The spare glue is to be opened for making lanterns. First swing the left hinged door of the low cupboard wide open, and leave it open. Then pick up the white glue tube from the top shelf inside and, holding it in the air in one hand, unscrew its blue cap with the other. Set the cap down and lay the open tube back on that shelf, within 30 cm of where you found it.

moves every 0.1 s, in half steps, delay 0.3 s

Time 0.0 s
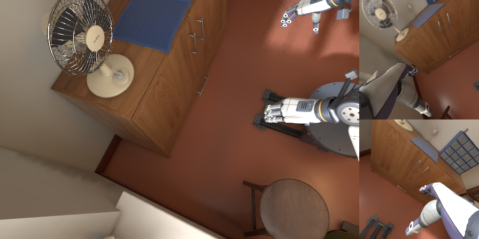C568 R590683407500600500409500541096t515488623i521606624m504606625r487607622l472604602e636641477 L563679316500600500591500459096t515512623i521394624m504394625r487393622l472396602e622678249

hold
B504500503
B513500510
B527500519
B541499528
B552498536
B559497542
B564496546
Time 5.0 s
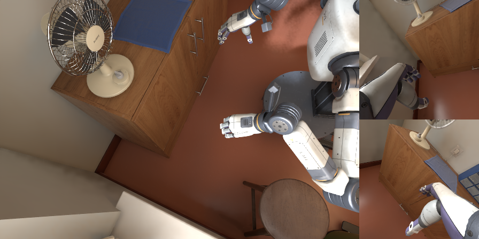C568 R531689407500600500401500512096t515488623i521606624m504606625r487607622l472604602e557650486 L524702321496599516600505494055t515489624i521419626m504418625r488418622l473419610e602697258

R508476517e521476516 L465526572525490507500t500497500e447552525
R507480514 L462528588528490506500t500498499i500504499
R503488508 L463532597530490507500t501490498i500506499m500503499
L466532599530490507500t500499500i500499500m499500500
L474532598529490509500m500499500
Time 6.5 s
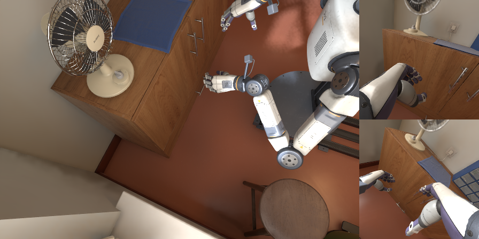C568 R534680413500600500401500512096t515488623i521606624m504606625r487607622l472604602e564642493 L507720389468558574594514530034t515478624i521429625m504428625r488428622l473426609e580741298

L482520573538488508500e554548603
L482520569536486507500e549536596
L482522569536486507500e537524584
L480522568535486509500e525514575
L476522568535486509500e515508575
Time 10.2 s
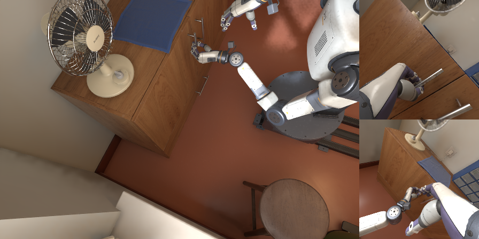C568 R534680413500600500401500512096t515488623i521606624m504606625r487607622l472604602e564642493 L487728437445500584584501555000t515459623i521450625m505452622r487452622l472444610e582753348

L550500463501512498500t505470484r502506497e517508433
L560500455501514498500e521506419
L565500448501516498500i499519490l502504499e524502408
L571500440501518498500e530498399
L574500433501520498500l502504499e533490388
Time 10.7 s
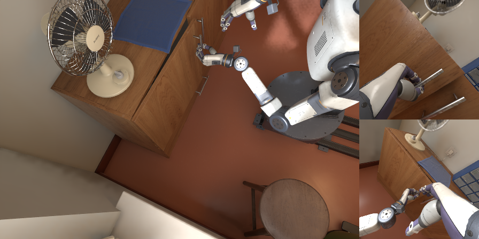C568 R534680413500600500401500512096t515488623i521606624m504606625r487607622l472604602e564642493 L495728433451500587587501549000t515459623i520450625m505452622r487452622l472444609e585755340

L576500424501522498500t505469484e537482379
L576500418501522498500e541470376
L574500415501520498500e546460374
L571500411501520498500e554452380
L566500407500518500500e572448390
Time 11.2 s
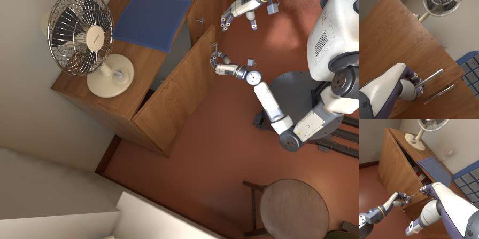C568 R534680413500600500401500512096t515488623i521606624m504606625r487607622l472604602e564642493 L513728419465500594594500535000t515460623i520451624m505453622r488453622l472445610e592754315

L563500403500518500500e584442397
L558500401501518498500l502504498e592434408
L551500400501518498500e590428418
L548500399501518498500t506469484
L545500395500518500500l502503499
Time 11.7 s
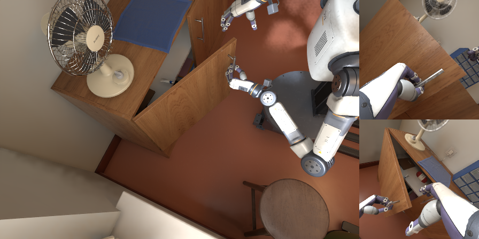C568 R534680413500600500401500512096t515488623i521606624m504606625r487607622l472604602e564642493 L531728398480501598598501519000t515460623i520452624m505453622r488453622l472445610e608743288

L539500395501516498500
L536500391501516498500
L531500391501516498500i499518490
L527500387500516500500l502503499
L522500387500514500500r501503498
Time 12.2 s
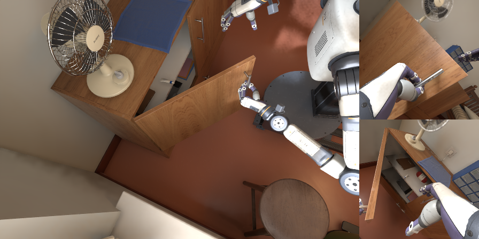C568 R534680413500600500401500512096t515488623i521606624m504606625r487607622l472604602e564642493 L544728374495500600600500505000t515460623i520452624m505454622r488454621l473445609e630724271

L516500387501510498500e542446490
L512498387501508498500i499519491e539466500
L508500385t505469483i499519490r499500500l501501499e535478505
L502500384e525482503
L497500385500498500500
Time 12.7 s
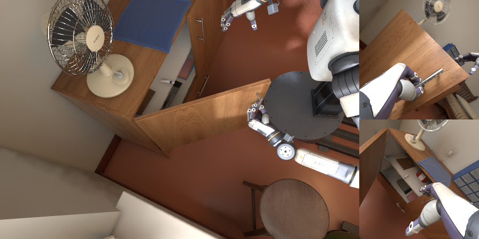C568 R534680413500600500401500512096t515488623i521606624m504606625r487607622l472604602e564642493 L552728347507500600600500493000t515459623i520452624m505454622r489455620l474445609e644707265

L493500385500496500500t506470484r501502499l501500500
L488500385500492500500
L483500387501490498500t507470484l499499500
L480500388500488500500
L475500390500486500500i499520489
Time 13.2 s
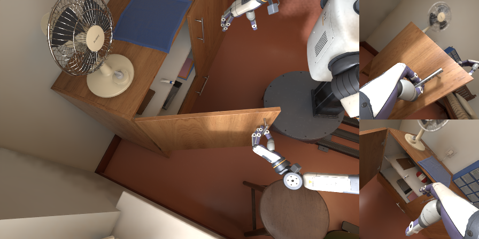C568 R534680413500600500401500512096t515488623i521606624m504606625r487607622l472604602e564642493 L553728320507500600600500493000t515458622i520451625m505453622r488455620l474445608e650702266

L471500388500484500500l501500500
L466498390500482500500i499522488m499504498
L464500396502482501500
L462500404502482501500m500505498l501501500
L462500408500480500500l499500500
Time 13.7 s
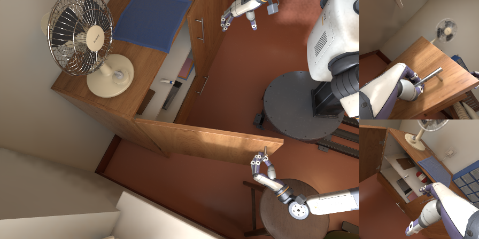C568 R534680413500600500401500512096t515488623i521606624m504606625r487607622l472604602e564642493 L547728290495501600600500505000t515457622i521450625m505453622r489456620l473444609e646701264

L464500420500480500500i498523488l501500500
L466500430500482500500t507472485e469508495
L471500439500484500500t505472485i498520491l500501500e471508496
L474500446500486500500t504472485i497521490r500501500e474504495
L479500458500488500500i497523489m500505498
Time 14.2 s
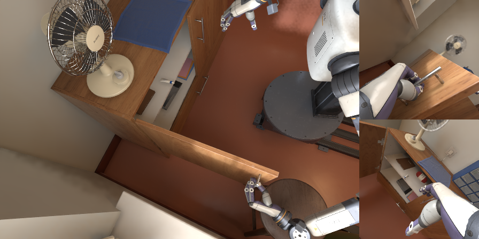C568 R534680413500600500401500512096t515488623i521606624m504606625r487607622l472604602e564642493 L537728269481500598598500519000t515456622i521450625m504453622r489456620l473443609e638702261

L483500464500490500500i496525488m500506498r500502499
L490500474l501502499
Lr501503498
L505500494i496526487
Lr500502499l501501500
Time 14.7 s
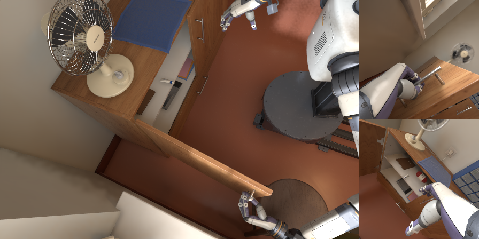C568 R534680413500600500401500512096t515488623i521606624m504606625r487607622l472604602e564642493 L530728258471500596596500529000t515453622i522447626m504454623r488455620l473443609e631703260

Lr500501500
Li496526487
Ri499500500m500491500r500498500 Lr501502499
Ri497500500m500470494r500475500l501490505 Lt504474486
Ri495500500m501448474r501445484l504460505
Ri495500500m502450454r502442458l507438483 Lr500502499
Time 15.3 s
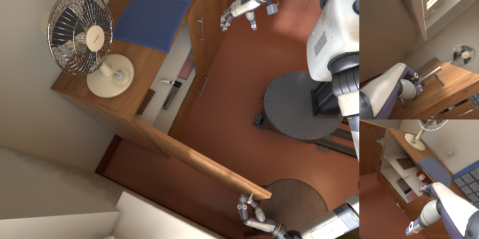C568 R534680413500600500401500512096t515488623i521606624m504606625r487607622l472604602e564642493 L529728256471500596596500529000t515453621i522448626m503455623r488455620l473443609e630703260

Rm502471458r502464448l506449456
Rr501489463l503477457 Ll502501499
Rr501499485l500499475 Li497526487
Rm500500498r501500496l500501494 Lt504475485
Rl501500498 L502500501500500500500l501500500
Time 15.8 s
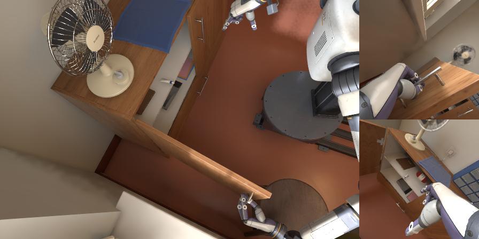C568 R534680413500600500401500512072t515488623i515605624m506544577r489541571l479537569e564642493 L529728256471500596596500529000t515453622i522448626m503455623r488456620l473443609e630703260

Rr500500499l501500498 Lt504476485i498525487l501499500
L503500499t504477485i499524488l499499500
hold
Rl500500499 L500500500500500500500t504478485i500522489
hold
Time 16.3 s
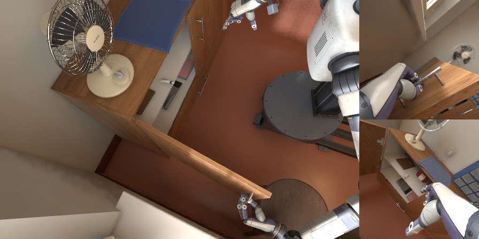C568 R534680413500600500401500512072t515488623i515605624m506544575r490540566l479539561e564642493 L529728257471500596596500529000t514453621i521448626m503455623r488456620l474443609e630703260

Lt504478485i501521490m500503498
Lt504478486i502520491
Lt503479486i503519491m500502499
L500500500t503480486
Lt503478484i505518492
hold
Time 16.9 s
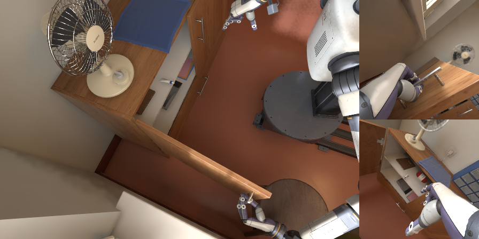C568 R534680413500600500401500512072t515488623i515605624m506544575r490540566l479539560e564642493 L529727257471500596596500529000t514455620i518449626m503456622r488457620l473442609e630703260

Lt503478485m499501500
R498500499t500508502i500486502 L501500498t501488491i505511496m499500501
R494504499502496501500t500512502i500483502 L504502495500498500500t498502496i504497502m498498502
R488510497504494502500t500512501i500485501 L508502493498496499500t497508497i502491502m497496501r500498500l500498500
R484514497505490504500t500510500i500489500 Lt497511499i496489502m497494501r500496501l500496500
R482516496505490504500t500509500i500489500 Lt497513502i496490502m497490501r499492500l500494500
R480520495505488502500t500510500i500489500 Lt500514504i498483501m496480503r499478500l500488500
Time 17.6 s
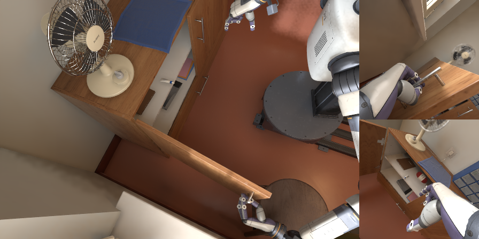C568 R533681413500600501401500510052t515499625i515589626m506544575r490540566l479539560e564643493 L529728256470500595595500530000t514457615i521446626m503455623r488456620l473442609e630703260

R476522494505486502500t500510500i500489500 L502500495t501510505i501487500m498484502r500480501l500489500
R473524492507484503500t500509500i500494500 L505500485t502504504i503493499m500488501r500490501l500494500
R470524493506484505500t500509500i500495500 L512500473t502503504m501495501r501495501l500499500
R467528492506482505500t500509500 L526498461500494500500i502501498
R465530491508480506500t500503499i500492499m500500499 L541496457500486500500t501501502i501504498r500497500
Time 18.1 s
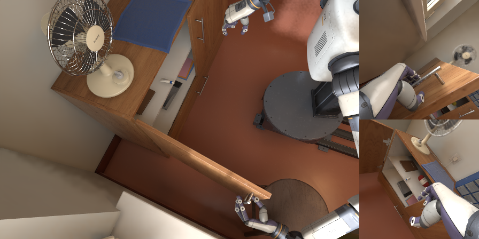C568 R528685412497600505400497501032t515512625i515574626m506544575r490540566l479539560e562645492 L530728255469500595595500531029t512475619i519428629m500434626r487435621l472429609e631703260

R467530490508480506500t500501500i500499500m500500499 L558492463502474501500m500499500
R467530490508480506500t500502500i500501500m500500501 L572488471502468501500t501499501
R467530490508480506500m500500501 L584486479498462504500
R467530492508480506500 L583484491494464508500
R467530490508480506500 L577484515490468517500i500501500
